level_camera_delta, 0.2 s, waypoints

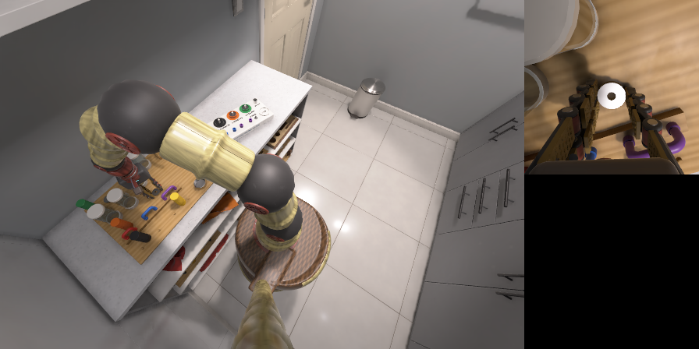R -481 766 305, 0 100 1, 79 0 61, 34. Base. Camera 799, 0 89 45, 100 0 0

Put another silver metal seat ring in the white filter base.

R500500500500500499493 B500501500
